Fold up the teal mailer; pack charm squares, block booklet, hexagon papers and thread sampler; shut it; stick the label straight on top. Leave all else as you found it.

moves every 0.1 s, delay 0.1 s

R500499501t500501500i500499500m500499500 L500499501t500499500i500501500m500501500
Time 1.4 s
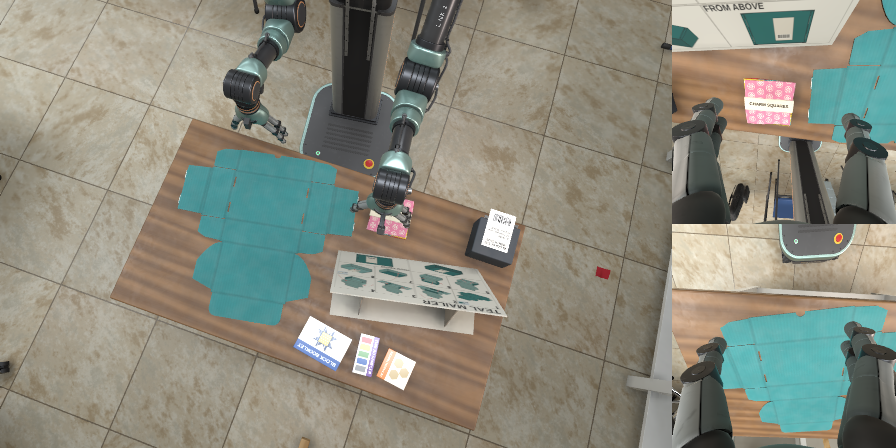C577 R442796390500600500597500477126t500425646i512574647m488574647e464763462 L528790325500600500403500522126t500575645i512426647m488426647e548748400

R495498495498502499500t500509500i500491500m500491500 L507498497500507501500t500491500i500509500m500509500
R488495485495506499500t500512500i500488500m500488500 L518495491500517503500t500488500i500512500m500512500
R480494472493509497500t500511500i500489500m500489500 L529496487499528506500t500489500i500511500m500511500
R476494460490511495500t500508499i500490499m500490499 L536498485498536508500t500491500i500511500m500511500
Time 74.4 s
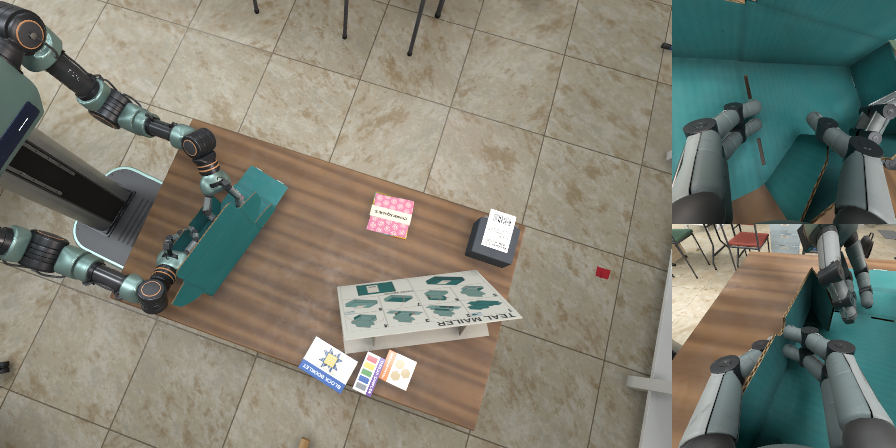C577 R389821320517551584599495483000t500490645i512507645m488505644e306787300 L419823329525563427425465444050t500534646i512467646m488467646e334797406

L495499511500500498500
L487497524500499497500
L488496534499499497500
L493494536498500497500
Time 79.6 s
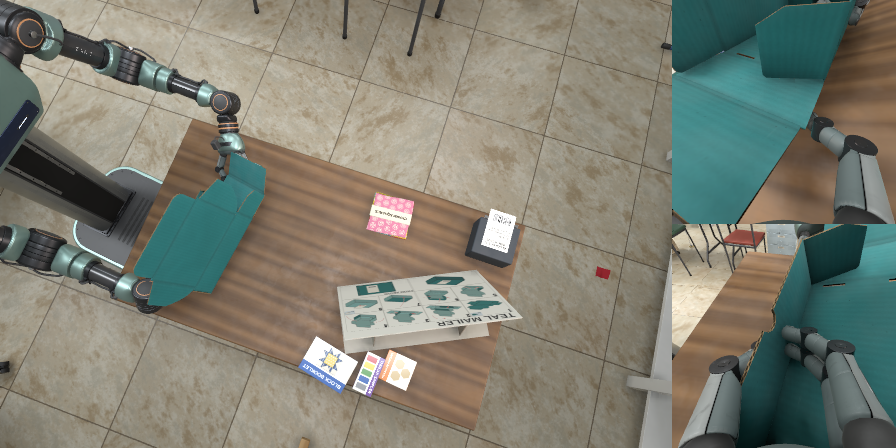C577 R389819320520552583598492481001t500490644i512506644m488508646e304789301 L422820358505542410413546517045t500530646i512466645m488471647e346791437

L500484474506521483500t500505500i500496501m500494500
L500486474509523482500i500497501
Ri500478489m500471484 L498488471511523481500t500504500i500497501m500496500
R501501497500500500500 L501502498500498501500t500503500i500501501
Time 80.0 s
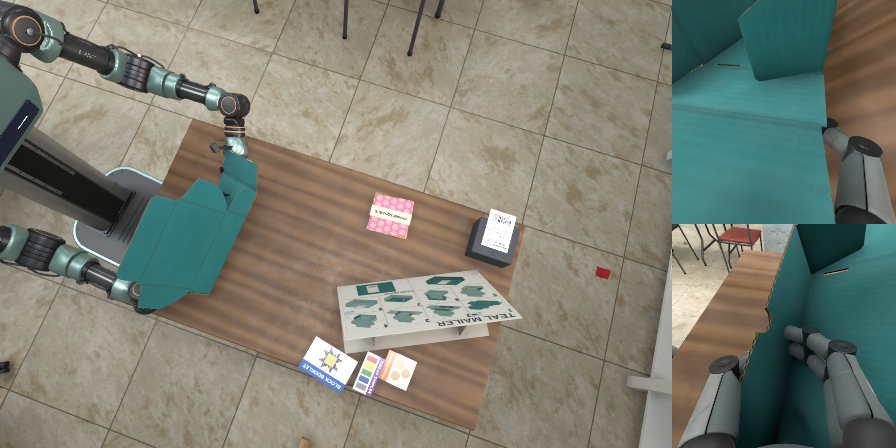C577 R389818318523552582597490479002t500491643i512508644m488512647e302790300 L423815353491549414431560541056t500535646i512458646m488466647e355788428

Li500504502
Li500503501
Rt500527483m500474486 L497496497502502497500i500503501
Li500505500
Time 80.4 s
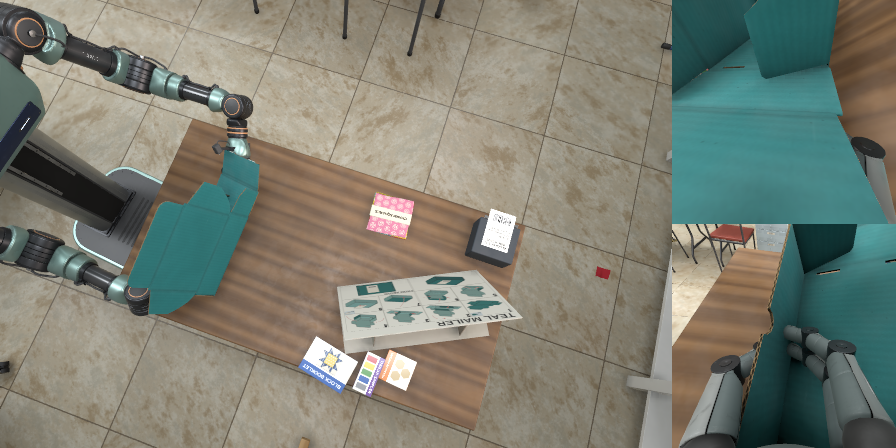C577 R389819317526552581597488477000t500492644i512507644m488509646e301790301 L424816353494547412426557535058t500537646i512460647m488464647e353789431

hold
Rt500526484i500481490m500476488 Lt500502500i500504500m500498500
R500500503t500513494i500491496m500489496 L497500498
Rt500499500i500501500m500501500 Lt500499500i500504500m500501500
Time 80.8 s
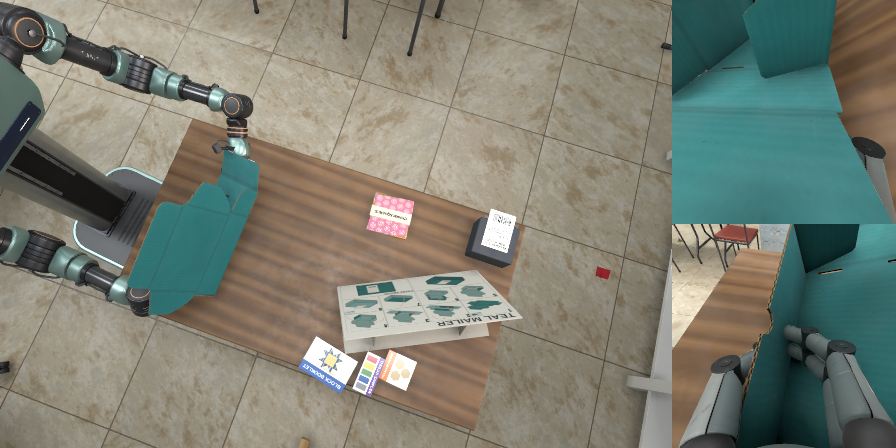C577 R389819317524552582597488478000t500492644i512507644m488509647e301790301 L424816354493547412426557536059t500538646i512461647m488464647e353789431

R500499503t500498500i500502500m500502500 L496501499501498500500t500496499i500503499m500503499
R500498503t500497499i500503500m500503499 L494502500500495502500t500489498i500507499m500509499
Rt500497500i500504501m500504500 L492503502499494503500t500480496i500514498m500516497
Rt500491500i500510501m500509500 L492503503498494504500t500472492i500521496m500522495
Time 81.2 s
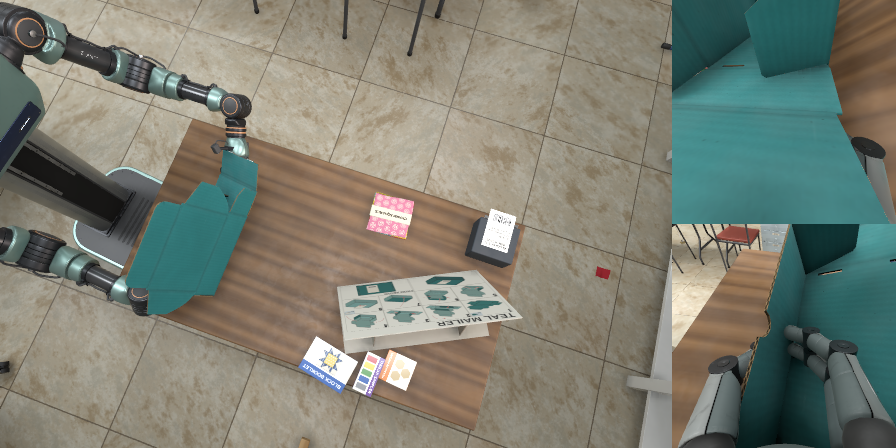C577 R389818318523552582597490479004t500489644i512509644m488512646e302790301 L423816354496546411423555533048t500532645i512466646m488468646e350790433

Rt500492501i500511501m500510501 L494502503498493504500t500503502i500502501m500499501
Rt500493501i500508501m500511501 L494503503498493504500t500509503i500498502m500495502
Ri500504501m500509501 L494505505498491506500i500492503
Rm500508501 L495507509498489509500t500502501i500499501m500499501
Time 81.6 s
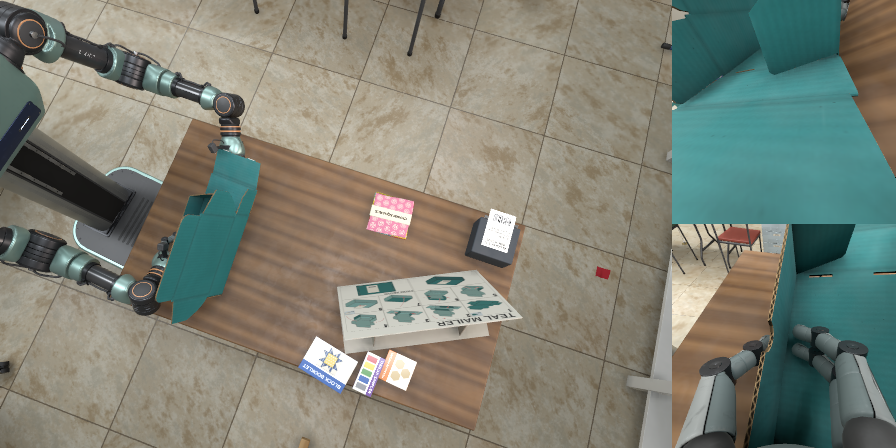C577 R389818318523552582597490479021t500480645i512519646m488518646e302790301 L420818355501543410417551523035t500526645i512474647m488474646e345791437

L496509511498487511500t500496500i500503500m500503500
Rm500502501 L496510511497486512500t500488497i500510497m500509498
Rm500498500 L496511511496486511500t500480493i500516495m500515495
Rm500496500 L495512510495487511500t500473488i500522492m500521492
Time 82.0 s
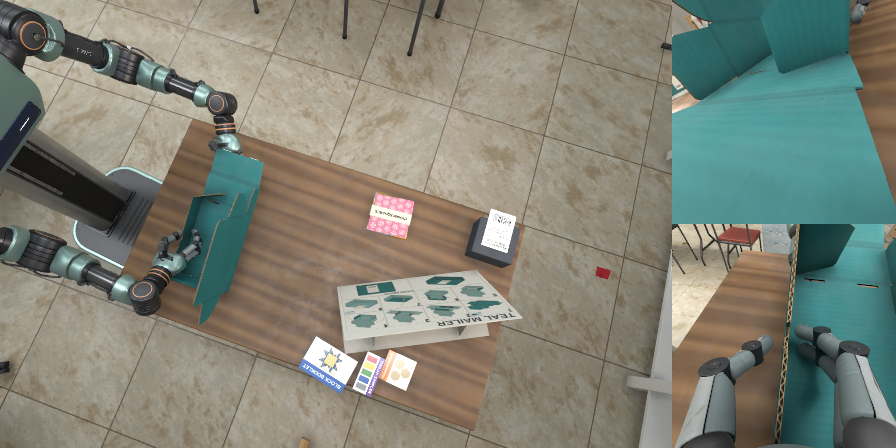C577 R389818318523552582597490479025t500480645i512520646m488525647e302790301 L419822360512541410407537505026t500521644i512478646m488478646e338792443

L495512509494487510500t500479491m500518494
L495512508494488509500t500488496i500512497m500512497
L494510506495489506500t500517509i500490506m500490506
Rm500499500 L493509505496490503500t500517509m500489506
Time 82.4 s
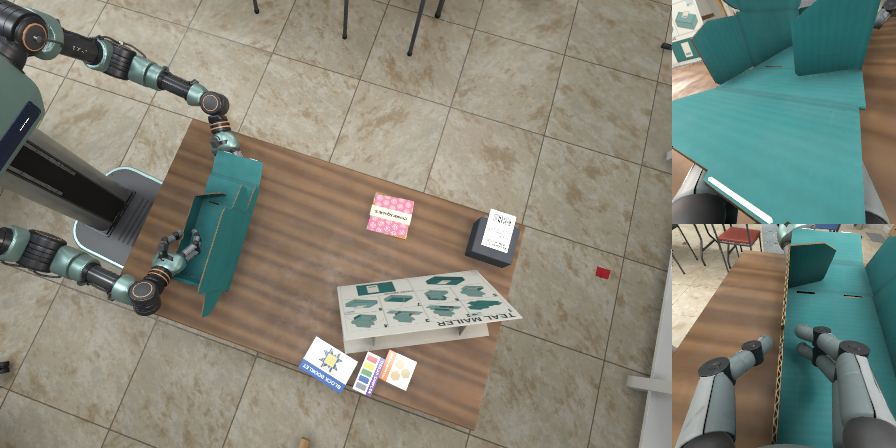C577 R389818318523552582597490479023t500480645i512520646m488521647e302789301 L418827363523536410404523485000t500501637i512494641m488494641e331792446

L488506506497493500500
L482502508499496499500
L477500511500498499500
L474499512
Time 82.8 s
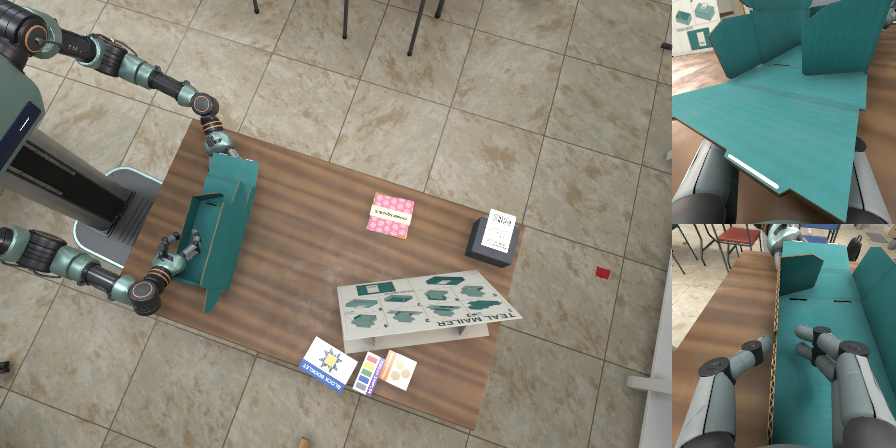C577 R389818318523552582597490479023t500479645i512520646m488520647e302789301 L413829366531534411405521475017t500517645i512484646m488484646e323791452

L474498512
L474498512
L476499511
L479499509
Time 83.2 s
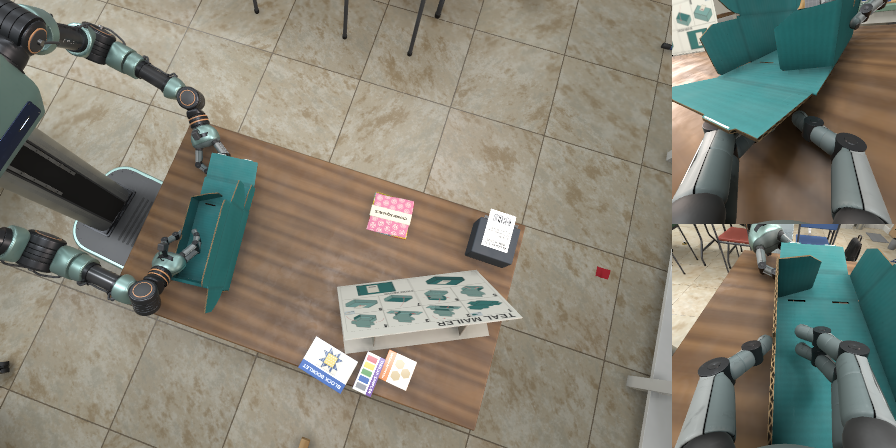C577 R389818318523552582597490479023t500479645i512520646m488520647e302789301 L402829372531534411406521475017t500518645i512483646m488483646e316787460

L486499506
hold
hold
hold
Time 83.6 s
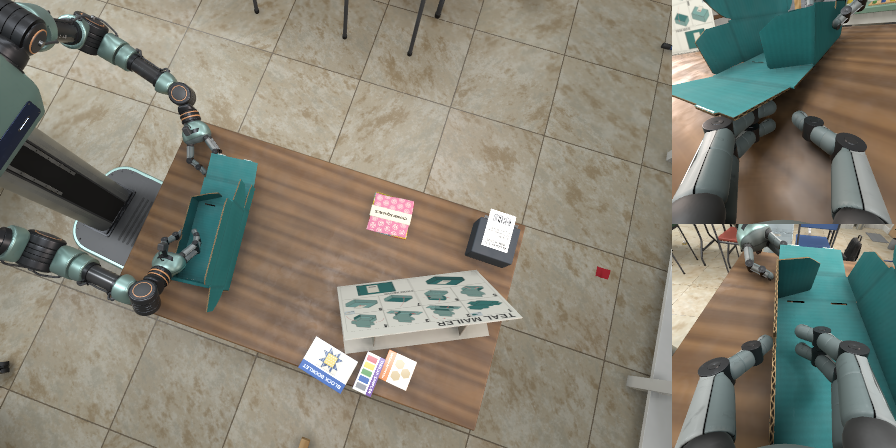C577 R389818318523552582597490479023t500479645i512520646m488520647e302789301 L398829374531533411406521475017t500518645i512483646m488483646e313785463

hold
R495501498502501504500 L492498511
R492503496503502508500 L486497522
R491503496503503508500 L483497527
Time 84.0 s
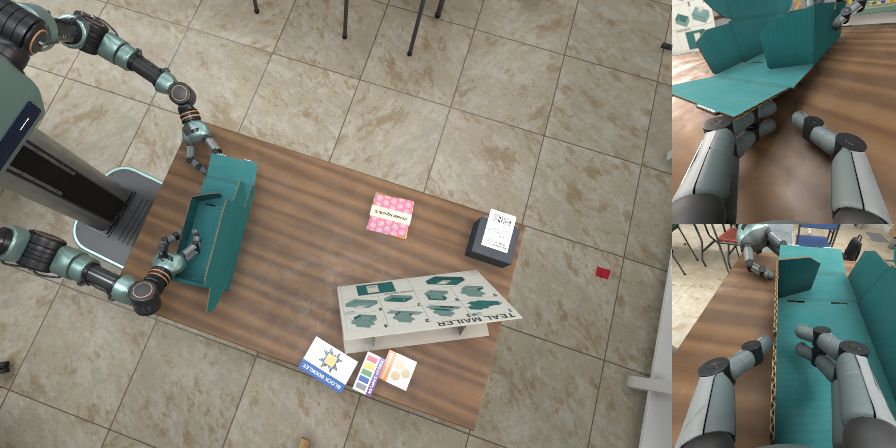C577 R388819317521552583597495478023t500479645i512520646m488520647e302789300 L396829377531533411406521475017t500518645i512483646m488483646e313781468

R494502497502502506500 L485496526
R496501498 L485492524
Rt500503500i500496500m500496500 L487487520
R498501499t500504500m500495500 L490482515
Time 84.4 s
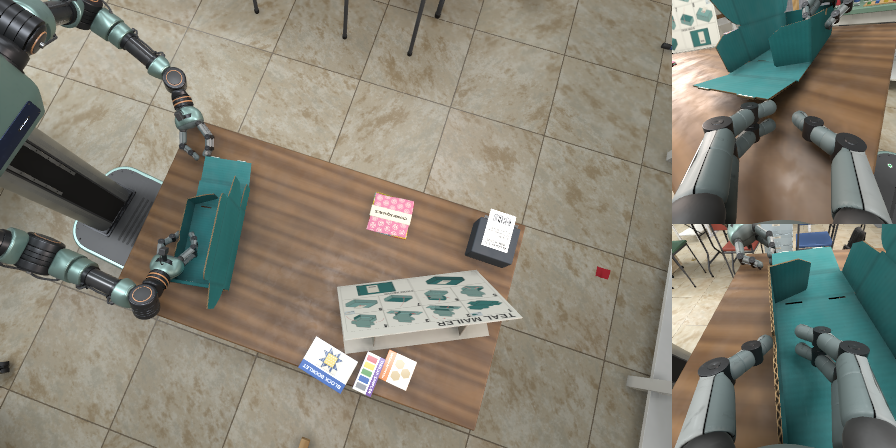C577 R386820316519551584597502476023t500479645i512520646m488520647e302790299 L390827388531534411406521475017t500518645i512483646m488483646e315767481

R499503500i500496500m500495500 L493479510
R499504500t500504500i500496500m500495500 L494479506
Rt500499500i500496500m500495500 L495485503
Ri500496500m500495500 L497493501
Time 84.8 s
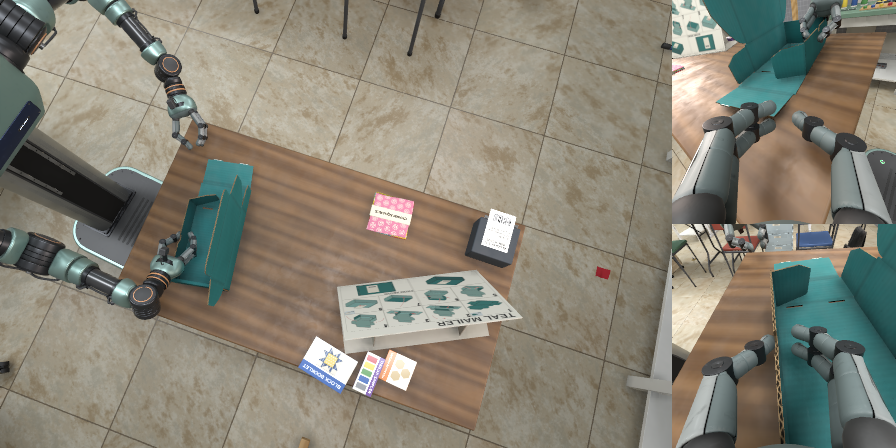C577 R386821316519551584597502476014t500483645i512515646m488514647e302790299 L387819392531534411405521476017t500518645i512483646m488483646e323752489

Ri500496500m500495500
R498500499i500496500m500495500 L499498500
R498503500i500496500m500495500
R499506500i500495500m500494500
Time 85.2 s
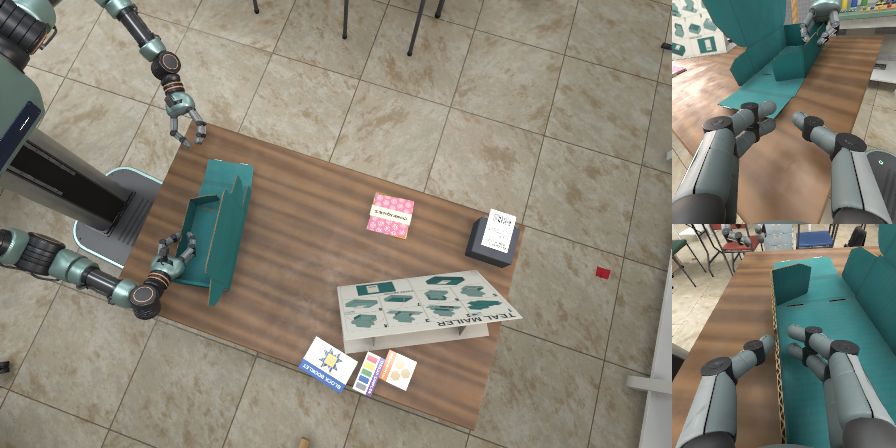C577 R386822316519551584597502476011t500481645i512511646m488509647e301790299 L387818392531534411405521475017t500518645i512483646m488483646e324752490

R499507500i500495500m500496500
R499506499i500495500
R498506500t500507498i500496498m500495497
Rt500502500i500498500m500499500
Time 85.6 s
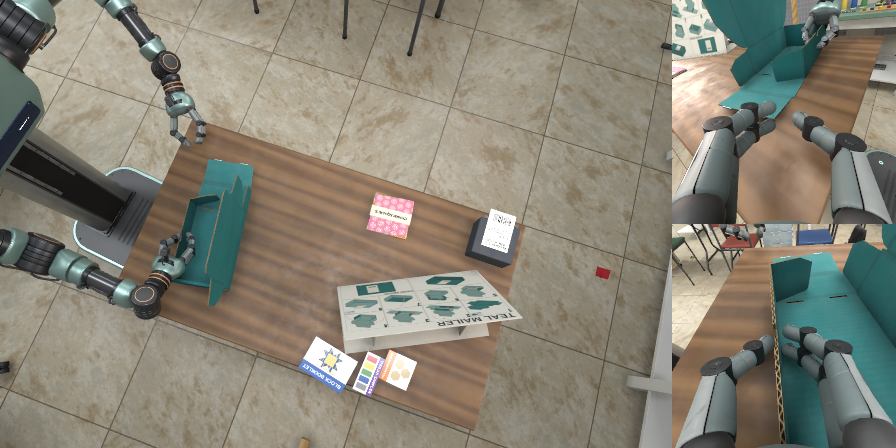C577 R386824316520552583597501476006t500481645i512505647m488504647e302790299 L387818392531533411406521475017t500518645i512483646m488483646e323752490

Rt500504500
Rt500506498i500495498m500495498
Rt500519491i500486493m500485492
Rt500529483i500478487m500478486
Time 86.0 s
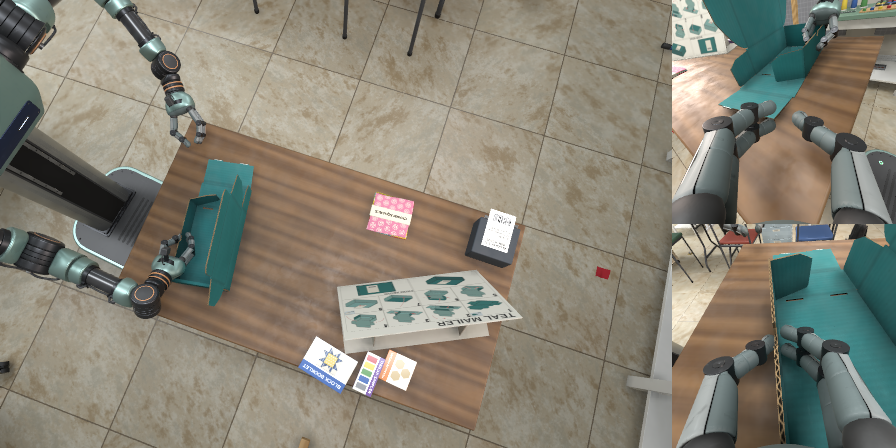C577 R386824316520553582597501476000t500485645i512502645m488502646e302790299 L387818392531533411406521475017t500518645i512483646m488483646e323752490

R499503500504500500500m500478486
Rt500529483i500481488m500478486 L500499498
Rt500528484
hold
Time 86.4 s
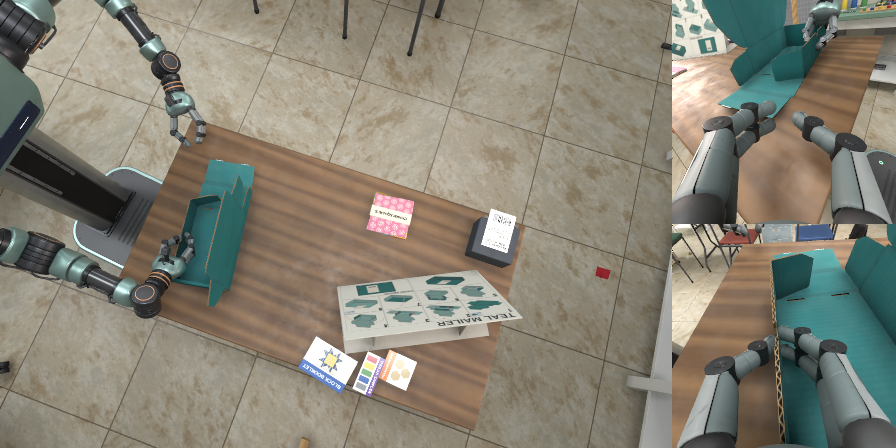C577 R386824316520554582597502476000t500487644i512500644m488501645e302790299 L387818392531533411406522475017t500518645i512483646m488483646e323752489

hold
R498505500 L508501494498500501500t500502500i500498500m500498500
R498507500 L518503489496500502500
R497508500 L525504485497500503500t500507500i500494500m500494500
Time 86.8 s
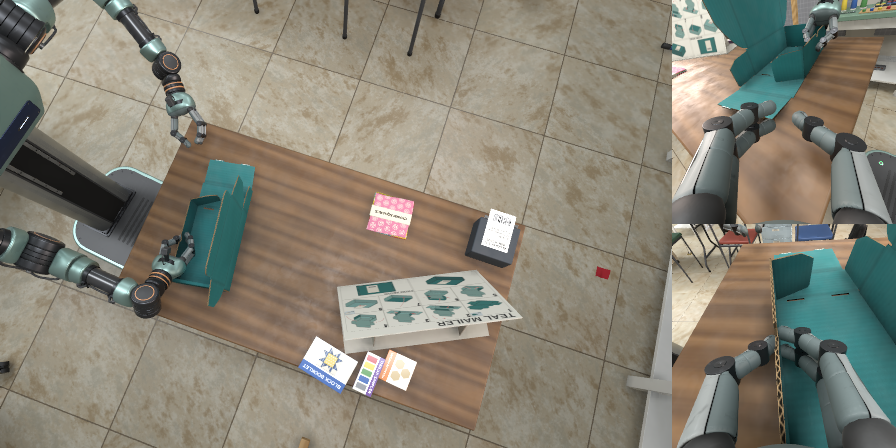C577 R386824316520554582597501476000t500487644i512500644m488501645e302789299 L390818391531532410405520475019t500518645i512483646m488483646e320760486

L531504481498501505500i500493500m500494500
L539505477498501507500t500502500i500498500m500498500
L544503473498501510500t500507500i500492500m500492500
L548499466499501513500t500503500i500498500m500497500
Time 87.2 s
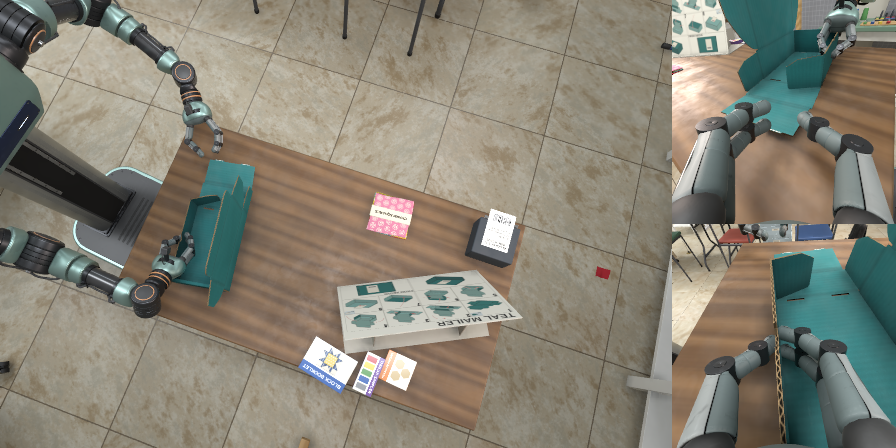C577 R386824316520554582597501476000t500487644i512500644m488501645e302790299 L404820382527530408404511475029t500524645i512478646m488478646e324779470

L547497461501501516500t500510500i500490500m500490500
L546495456502500519500
L538496456502499520500
L529498458502498519500
